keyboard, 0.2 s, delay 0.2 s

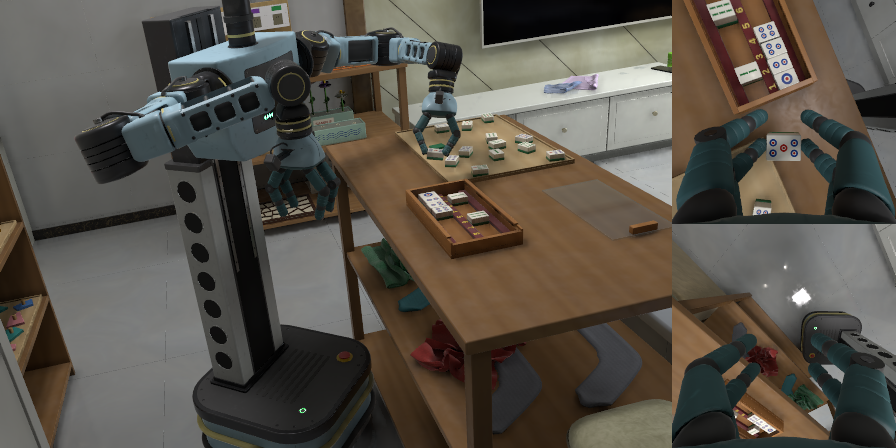R -104 459 1072, 1 100 0, -89 1 45, 56, tips 19 -36 131, 19 36 131, -19 36 131, -19 -36 131. L 181 538 1524, -19 90 -38, -97 -12 20, 33, tips 19 25 131, 19 -25 131, -19 -26 132, -19 26 131. Base. Camera 648, -5 42 91, 99 11 0

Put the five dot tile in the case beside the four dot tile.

L> f3 s54 q6 j1 middle 0 1 0
